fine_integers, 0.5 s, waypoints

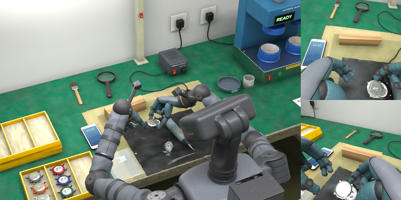R 562 -34 96, -8 57 -82, 99 17 2, 28, tips 16 13 125, 16 68 125, 7 45 65, -10 42 58, -22 41 53. L 550 32 107, -7 -63 -77, -87 -34 36, 46, tips 15 -19 125, 24 -81 125, 6 -79 125, -10 -40 66, -21 -39 60. Camera -718 567 1337, 71 -32 -63, -42 -91 0
56194,-3443,9575,-16869,-20167,-5637,2808,1553,1328,12452,1576,6814,12548,652,4457,6487,-992,4206,5778,-2172,4097,5285,54979,3191,10704,21385,-12825,3713,4620,1506,-1905,12462,2376,-8133,12536,612,-7915,12543,-971,-4044,6552,-2150,-3934,5988

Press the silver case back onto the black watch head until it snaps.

56193,-3461,9595,-16870,-20167,-5636,1270,1570,1989,12416,1648,6169,12425,651,4455,6447,-1003,4211,5737,-2139,4097,5306,54905,3394,9960,20423,-8841,3065,2683,1503,-2666,12468,2376,-6920,12540,610,-6814,12546,-975,-4044,6554,-2133,-3935,6003
